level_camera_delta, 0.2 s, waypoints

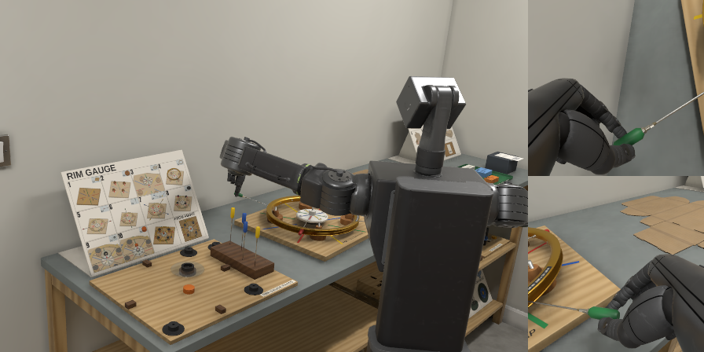R 489 713 1798, -67 73 10, 15 0 99, 1, tips 14 30 104, 14 50 105, 6 38 53, -9 36 47, -17 34 44. L -49 696 1926, -12 99 2, -11 1 -99, 2, tips 13 -28 104, 14 -47 105, 5 -38 53, -8 -36 48, -17 -33 44. Base. Camera 787, 2 31 95, 100 -7 0

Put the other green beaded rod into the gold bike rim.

R494501500500501500499t501510497i502491497m500500500r500499500l500501500 L506501499500500500498t501490496i501510496m500501501r500501500l500499499 B500500500
